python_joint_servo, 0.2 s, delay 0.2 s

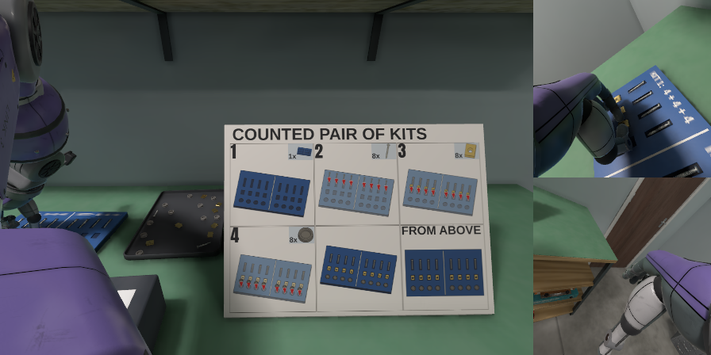R joints -52 63 134 130 106 -78 19, 332 -398 239, 17 0 -98, 98 0 17, 96, tips 15 -12 123, 21 106 124, 4 106 125, -13 107 122. L joints 10 134 -72 88 134 -29 100, 124 742 13, -2 2 -100, 73 -69 -3, 1, tips 17 -34 106, 19 -56 108, 7 -44 65, -10 -42 58. Torso joints 258. Base. Head 45 27. Camera 194 65 370, 63 63 -45, 71 -71 0
right.servo_j([-0.914, 1.091, 2.334, 2.274, 1.847, -1.368, 0.329])
right.gripper.move(0.096)
right.move_thumb(0.015, -0.012, 0.123)
right.move_index(0.021, 0.106, 0.124)
right.move_middle(0.004, 0.106, 0.125)
right.move_ring(-0.013, 0.107, 0.122)
left.servo_j([0.172, 2.330, -1.255, 1.532, 2.345, -0.507, 1.742])
left.gripper.move(0.001)
left.move_thumb(0.017, -0.034, 0.106)
left.move_index(0.019, -0.056, 0.108)
left.move_middle(0.007, -0.044, 0.065)
left.move_ring(-0.010, -0.042, 0.058)
torso.move(0.258)
base.move(0.000, 0.000, 0.000)
head.move(0.787, 0.463)

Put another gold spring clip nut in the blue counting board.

left.gripper.move(0.003)
left.move_thumb(0.018, -0.033, 0.107)
left.move_index(0.019, -0.058, 0.108)
left.move_ring(-0.010, -0.041, 0.058)
